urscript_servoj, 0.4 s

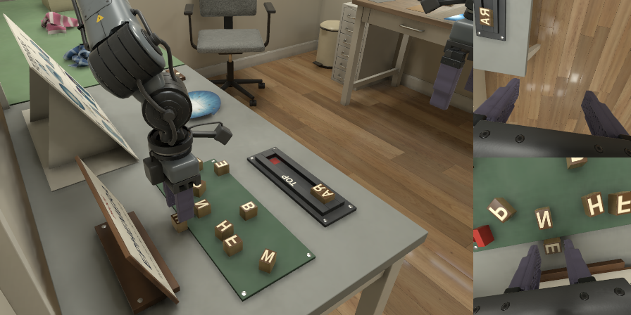R joints -15 52 -8 84 -59 -33 162, 276 -495 850, 0 0 -100, 100 -1 0, 37. L joints 20 -10 -39 83 19 -105 21, 462 -38 1025, 0 0 -100, 0 100 0, 94. Torso joints 712. Camera 738 -671 1305, -68 44 -58, 55 84 0
servoj([-0.2626, 0.9125, -0.1461, 1.4601, -1.0306, -0.5739, 2.8321]) # right
rq_move(155) # right
servoj([0.3467, -0.1686, -0.6720, 1.4522, 0.3359, -1.8410, 0.3604]) # left
rq_move(0) # left
set_torso([0.712])

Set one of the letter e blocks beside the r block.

servoj([-0.2240, 0.8696, -0.1885, 1.3774, -0.9696, -0.5797, 2.7572]) # right
rq_move(255) # right
